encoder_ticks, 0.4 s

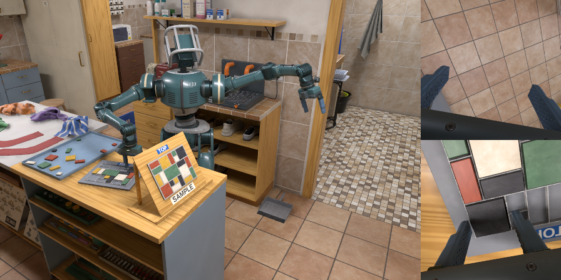R joints 75 43 -81 88 -101 88 58, 510 -231 901, 0 0 -100, -23 -97 0, 56. L joints -23 116 25 57 94 -88 -82, 417 693 1183, 13 34 -93, 85 45 28, 110. Torso joints 406. Base. Camera 1945 214 1756, -90 -2 -44, -3 100 0
2902,2539,1125,3053,900,3052,2703,56,1784,3368,2332,2694,3122,1046,1119,110,406,0,0,2048

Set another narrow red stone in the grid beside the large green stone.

2898,2655,1149,3106,919,3062,2779,47,1785,3368,2332,2694,3122,1046,1119,110,406,0,0,2048
